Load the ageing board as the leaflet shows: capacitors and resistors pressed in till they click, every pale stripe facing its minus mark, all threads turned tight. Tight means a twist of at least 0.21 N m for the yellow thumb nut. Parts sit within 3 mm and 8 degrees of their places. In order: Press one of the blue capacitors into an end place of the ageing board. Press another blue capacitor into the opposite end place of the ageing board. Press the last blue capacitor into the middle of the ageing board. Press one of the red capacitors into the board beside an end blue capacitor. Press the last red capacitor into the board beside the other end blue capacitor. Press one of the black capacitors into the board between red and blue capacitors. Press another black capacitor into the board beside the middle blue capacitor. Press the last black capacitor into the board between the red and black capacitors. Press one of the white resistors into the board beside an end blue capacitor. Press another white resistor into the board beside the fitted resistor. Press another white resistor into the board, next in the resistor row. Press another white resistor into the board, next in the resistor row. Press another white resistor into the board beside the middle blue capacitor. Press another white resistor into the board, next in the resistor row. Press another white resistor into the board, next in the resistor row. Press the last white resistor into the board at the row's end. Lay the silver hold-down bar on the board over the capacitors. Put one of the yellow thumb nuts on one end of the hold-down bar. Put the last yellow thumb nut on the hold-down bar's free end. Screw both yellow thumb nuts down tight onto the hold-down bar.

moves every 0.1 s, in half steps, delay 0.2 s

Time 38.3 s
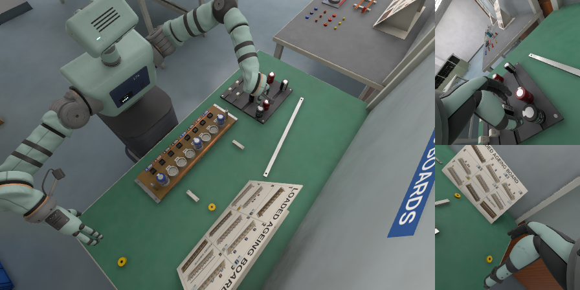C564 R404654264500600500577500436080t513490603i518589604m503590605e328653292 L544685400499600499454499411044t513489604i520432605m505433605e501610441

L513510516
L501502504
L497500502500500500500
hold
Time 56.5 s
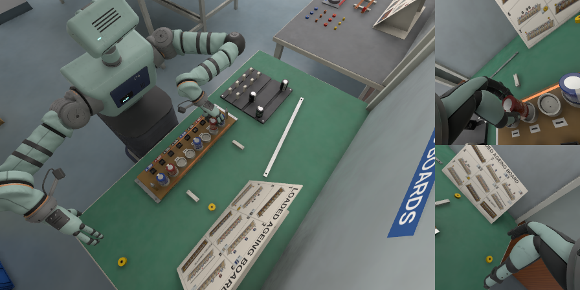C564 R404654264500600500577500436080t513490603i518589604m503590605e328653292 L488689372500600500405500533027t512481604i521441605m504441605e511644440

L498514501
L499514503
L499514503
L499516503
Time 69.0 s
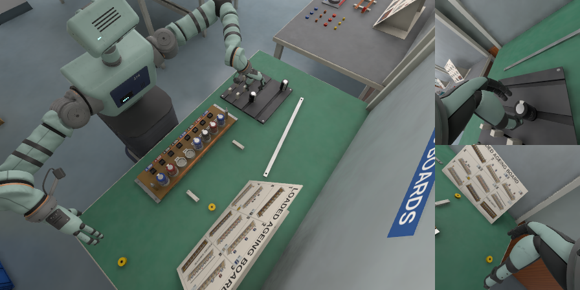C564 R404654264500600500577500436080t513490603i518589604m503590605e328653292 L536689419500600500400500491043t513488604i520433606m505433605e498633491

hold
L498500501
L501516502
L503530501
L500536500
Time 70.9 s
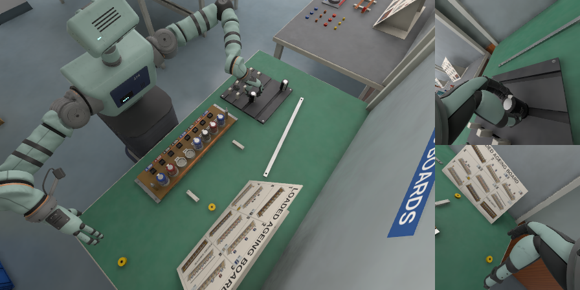C564 R404654264500600500577500436080t513490603i518589604m503590605e328653292 L536699419500600500400500491032t513484605i520439606m505439605e500637489

Lt501488497i499506498m499505498
Lt502475493i498512496m499510496
Lt503467489i497516495m499515494
L498492501t503469489
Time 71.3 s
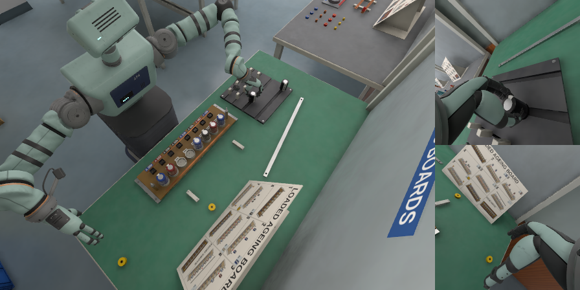C564 R404654264500600500577500436080t513490603i518589604m503590605e328653292 L536699419500600500400500491029t513483604i521441605m505441605e500637489

L497472499500504500500t504469489i498517495
L492446495502510499500
L475426476500520500500
L452416452500534500500
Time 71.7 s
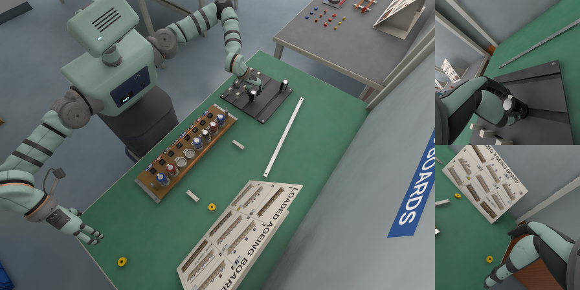C564 R404654264500600500577500436080t513490603i518589604m503590605e328653292 L535695418500600500400500493027t512481604i520441605m505441605e500636490

L435424433500550500500
L425438422501562502500
L426452424501570502500
L430462429498574501500
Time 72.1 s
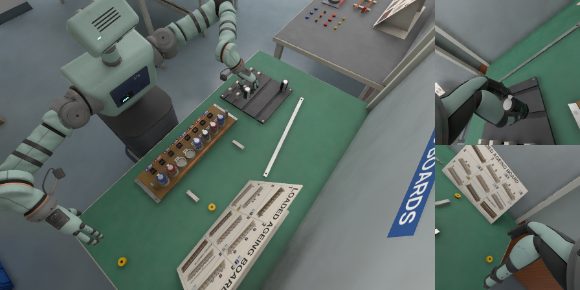C564 R404654264500600500577500436080t513490603i518589604m503590605e328653292 L524679407500600500403500523027t512481604i521442605m505441605e499633488

L437470436498576501500
L443476442498576501500
L445480445499576503500
L449482447499576503500
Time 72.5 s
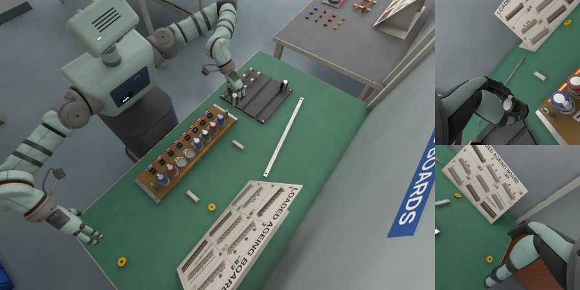C564 R404654264500600500577500436080t513490603i518589604m503590605e328653292 L510672391501600501430500571027t512481604i521442605m505441605e503633483

L450484449498578501500
L450486449498576501500
L450486449498576501500
L450486449498576501500
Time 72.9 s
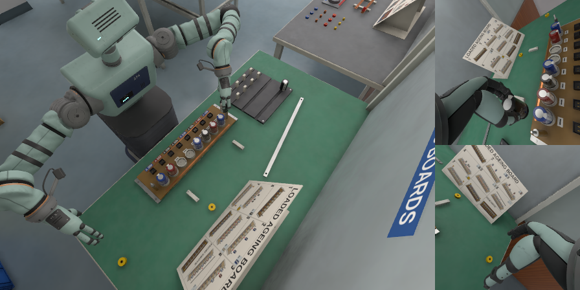C564 R404654264500600500577500436080t513490603i518589604m503590605e328653292 L499668380501600501480499598027t512481604i521442605m505441605e506637475

L446490447499576503500
L444492443498576501500
L442496440498574501500
L435502437498574501500
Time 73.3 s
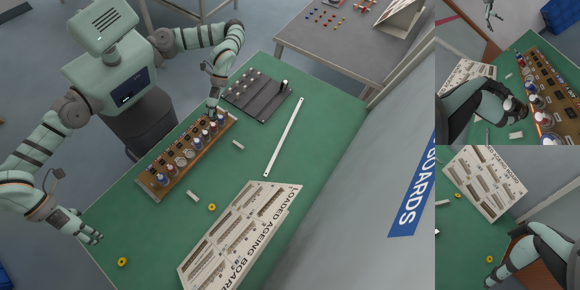C564 R404654264500600500577500436080t513490603i518589604m503590605e328653292 L488666368500600501537499593027t512481604i521442605m505441605e511643459

L427516428498574501500
L424534423500570500500
L432560432499558498500
L447580448497546499500
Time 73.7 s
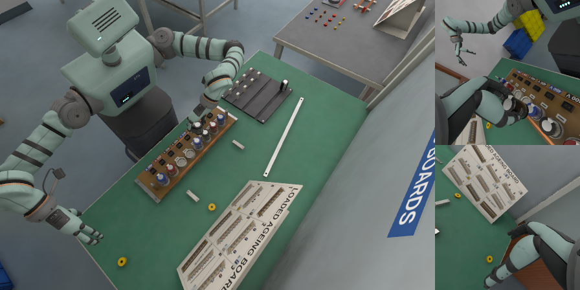C564 R404654264500600500577500436080t513490603i518589604m503590605e328653292 L473669352499600501582500558027t512481604i521442605m505441605e510649433

L470578472498532501500t505469488
L488564493497520499500
L497536502497510499500
L499510503
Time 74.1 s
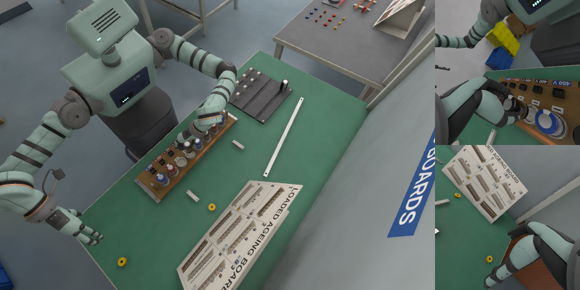C564 R404654264500600500577500436080t513490603i518589604m503590605e328653292 L463685342499600501596500529027t513481604i521441605m505441605e502659415

hold
hold
hold
hold
